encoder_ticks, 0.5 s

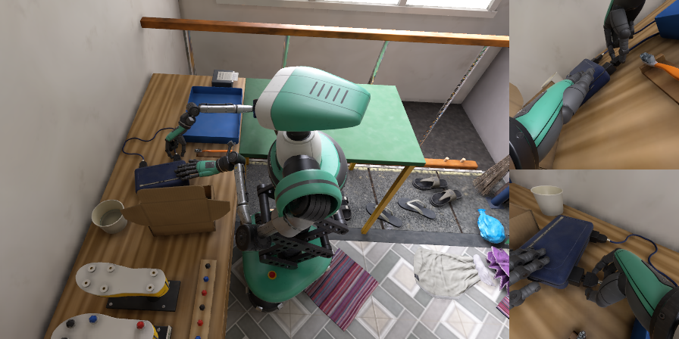R joints 15 46 -4 103 71 -63 11, 513 -260 27, -7 49 -87, 99 14 0, 19, tips 13 25 124, 15 73 125, 6 45 62, -10 43 56, -22 42 51. L joints 41 2 -80 101 -25 -91 76, 414 -148 0, 37 -3 -93, -93 5 -37, 30, tips 56 -104 74, 27 -143 97, 5 -154 102, -17 -145 98, -40 -123 85. Torso joints 219. Base. Camera 282 667 1094, -9 -61 -79, -99 10 3
2218,2575,2006,3222,2857,1337,2173,19,13,25,124,15,73,125,6,45,62,-10,43,56,-22,42,51,2514,2070,1136,3203,1760,1012,2908,30,56,-104,74,27,-143,97,5,-154,102,-17,-145,98,-40,-123,85,219,0,0,2048

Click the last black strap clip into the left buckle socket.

2224,2578,2011,3205,2869,1333,2157,15,15,27,125,15,69,126,6,43,74,-10,40,66,-21,39,60,2504,2065,1158,3182,1823,1018,2888,15,56,-104,74,27,-131,109,5,-129,123,-16,-130,111,-40,-123,85,218,0,0,2048
